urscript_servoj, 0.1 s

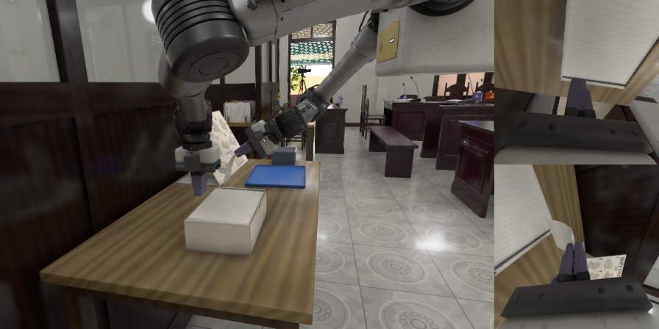R joints 41 34 -86 121 -17 -85 -3, 453 -93 980, 86 1 -50, 50 1 86, 0. L joints 74 27 -107 91 74 -67 -19, 503 108 930, 0 0 -100, -100 -1 0, 0. Torso joints 482. Base. Camera 225 758 1172, 23 -94 -26, -97 -23 -3
servoj([0.7073, 0.5909, -1.5003, 2.1033, -0.2949, -1.4862, -0.0484]) # right
rq_move(254) # right
servoj([1.2985, 0.4668, -1.8653, 1.5947, 1.2971, -1.1723, -0.3370]) # left
rq_move(255) # left
set_torso([0.482])
set_base([0.000, 0.000, 0.0000])

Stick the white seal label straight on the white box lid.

servoj([0.7028, 0.4224, -1.5132, 2.0249, -0.3147, -1.5715, -0.0685]) # right
rq_move(248) # right
servoj([1.2980, 0.4672, -1.8653, 1.5950, 1.2966, -1.1715, -0.3371]) # left
rq_move(247) # left
